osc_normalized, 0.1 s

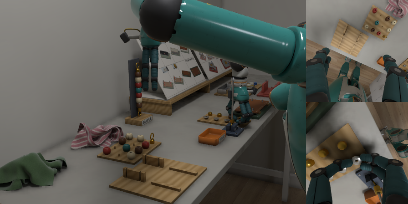R 385 -318 16, -1 1 -100, -83 55 1, 15, tips 0 -18 129, 12 14 130, -12 14 131. L 486 152 272, 0 0 -100, 42 -91 0, 126, tips 0 74 146, 12 -74 147, -12 -73 147. Base. Camera -17 1016 484, 49 -83 -27, -87 -50 -3

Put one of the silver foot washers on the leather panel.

[0.000, 0.000, 0.031, 0.000, 0.000, 0.000, 1.00, 0.000, 0.000, 0.000, 0.000, 0.000, 0.000, 0.000, 0.000, 0.000, 0.000, 0.000, 0.000, 0.000, 0.000, 0.000, -0.80, 0.000, -0.040, 0.001, 0.000, 0.038, 0.000, 0.000, 0.036, 0.001, 0.000, 0.000, 0.000]
